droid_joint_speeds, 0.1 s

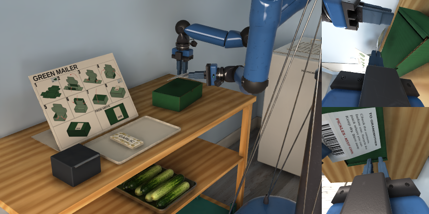R joints -20 36 64 0 -100 -78, 609 -27 112, 0 0 -100, 99 13 0, 18. L joints -51 4 79 -86 -78 3, 512 30 135, 88 47 -10, -10 -1 -99, 0. Torso joints 726. Base. Camera -524 1486 731, 59 -70 -39, -77 -64 0

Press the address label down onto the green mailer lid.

[0.00, 0.01, -0.01, 0.00, 0.00, 0.00, 0.80, 0.00, 0.03, -0.14, -0.02, 0.01, 0.12, 1.00, 0.000, 0.000, 0.000, 0.00]
